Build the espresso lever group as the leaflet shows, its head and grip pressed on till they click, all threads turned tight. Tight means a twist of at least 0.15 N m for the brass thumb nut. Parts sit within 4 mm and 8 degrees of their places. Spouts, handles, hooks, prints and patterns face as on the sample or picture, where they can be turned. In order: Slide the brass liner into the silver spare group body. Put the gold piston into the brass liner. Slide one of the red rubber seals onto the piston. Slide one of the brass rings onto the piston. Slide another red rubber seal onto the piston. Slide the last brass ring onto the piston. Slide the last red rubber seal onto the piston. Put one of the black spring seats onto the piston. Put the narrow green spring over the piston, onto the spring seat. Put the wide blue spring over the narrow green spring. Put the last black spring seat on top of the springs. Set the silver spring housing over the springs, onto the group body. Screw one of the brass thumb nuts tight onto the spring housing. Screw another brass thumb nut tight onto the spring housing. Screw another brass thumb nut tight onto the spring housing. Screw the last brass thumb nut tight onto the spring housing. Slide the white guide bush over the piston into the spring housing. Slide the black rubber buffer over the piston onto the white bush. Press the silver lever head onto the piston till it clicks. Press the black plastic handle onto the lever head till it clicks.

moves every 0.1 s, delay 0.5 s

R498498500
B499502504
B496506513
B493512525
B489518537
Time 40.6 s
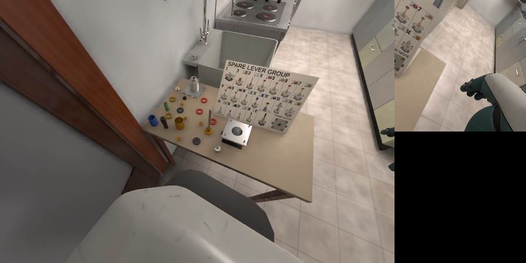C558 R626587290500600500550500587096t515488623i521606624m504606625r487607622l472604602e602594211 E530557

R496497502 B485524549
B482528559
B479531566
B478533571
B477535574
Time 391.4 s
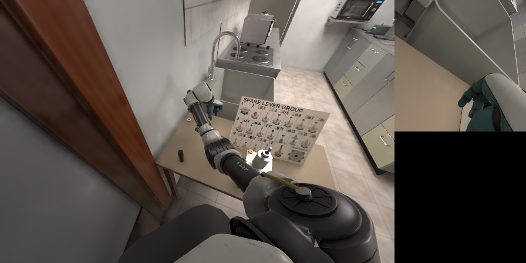C548 R521634405514597480560508580026t515518624i515575625m506543574r490540566l478539560e516604319 E471546

hold
R492491502502498502500
R484484507504495505500
R475476511506492508500
R471472513507491509500
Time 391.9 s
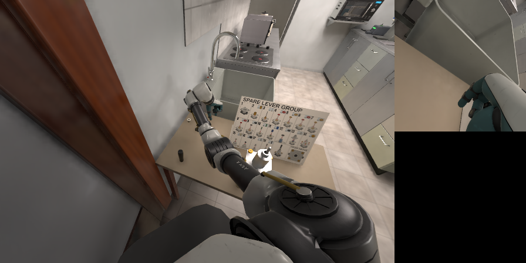C548 R521635406514597480560508580026t515518624i515575625m506543574r490540566l478539560e516603319 E471546

R469470514507491510500
R471472513507491509500
R476477510506492508500
R483483507504494506500
R491490503502497503500
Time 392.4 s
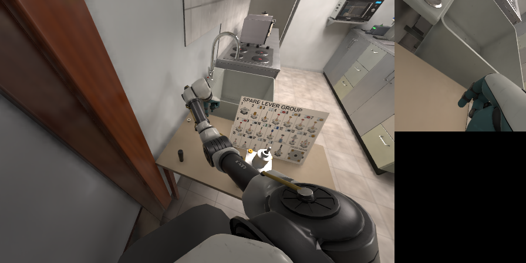C548 R514629410508599486553508585026t515518624i515575625m506543574r490540566l478539560e514602320 E471546

hold
hold
hold
R500500498
R500506499e501508501
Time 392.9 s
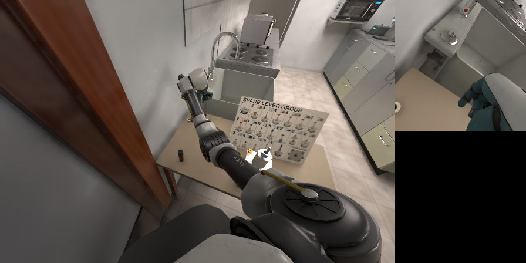C548 R502618416496600495541506591026t515518624i515575625m506543574r490540566l478539560e511597322 E471546

R499514499e500517502
R499523499e500526502
R499526499e501529502
R500527499e501530501
R500524498e501529502
R500520498e500527503
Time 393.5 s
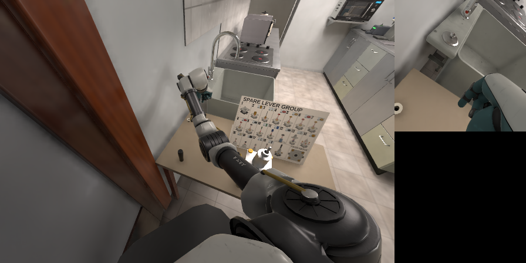C548 R502618416496600496540505591026t515518624i515575625m506543574r490540566l478539560e510596322 E471546

R500519498e500526504
R500518499e500525504
R500518499e500525504
R500517499e500525505
R500518498e500526505
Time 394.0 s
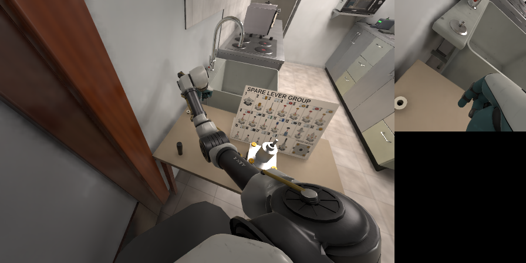C550 R504620412496600496541506591026t515518624i515575625m506543574r490540566l478539560e513598318 E471546

R500516499e500526505
R499512499e499525506
Re499517506
R499498498
R500495498
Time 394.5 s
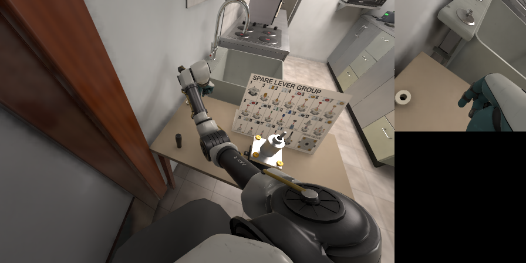C552 R507619408496600496541506591026t515518624i515575625m506543574r490540566l478539560e516600315 E471546

hold
hold
hold
R492501503502498502500
R484502507504495505500
